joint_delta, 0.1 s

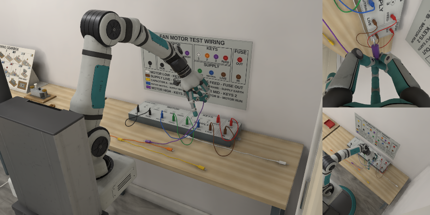R joints 6 15 108 -40 46 87, 606 -175 227, 23 -49 -84, 31 -78 54, 0, tips 0 -5 131, 8 -3 146, 5 4 134, -6 4 133, -111 -36 130. Torso joints 604. Base. Camera -489 -626 814, 75 47 -46, 51 -86 -5

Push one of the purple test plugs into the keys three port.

R475565464391492488506t500515484i485502491m488487484r513486484l499500499 B500500500
